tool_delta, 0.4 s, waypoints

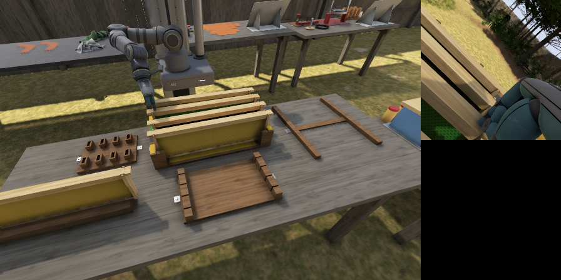R -239 429 641, 9 98 -16, 24 -17 -96, 0, tips 18 37 67, 15 38 104, 5 36 63. Base. Camera 613, -2 69 72, 100 3 0

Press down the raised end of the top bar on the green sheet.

R499495520501500500500t500500500i499504501m500501501 B500500500
